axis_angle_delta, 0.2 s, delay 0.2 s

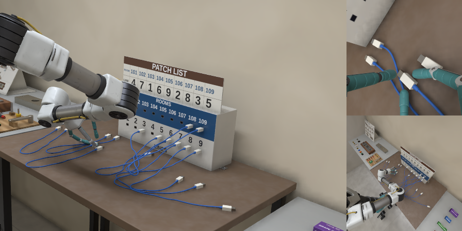R 561 122 23, 69 12 -71, -70 -12 -70, 31, tips 0 -21 200, 19 11 200, -19 11 200. Base. Camera -512 -1253 646, 72 64 -28, 68 -73 7

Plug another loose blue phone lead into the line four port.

position: 0.1 0.1 -0.6; rotation: 0.75 -0.12 0.64 0.1; thumb: 0.0 0.0 0.1; index: 0.0 0.0 0.0; middle: 0.0 0.0 0.0
base: 0.0 0.0 0.0
